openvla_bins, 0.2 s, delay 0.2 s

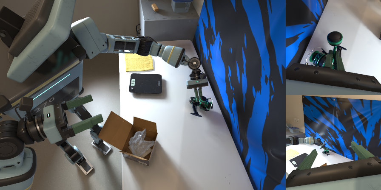R -140 37 489, 88 -34 33, 45 41 -79, 110. L 324 28 1005, 17 98 8, -98 16 8, 8. Camera 930, 0 -59 -81

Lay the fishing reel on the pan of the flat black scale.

128 128 128 128 128 128 255 127 125 123 128 128 128 0
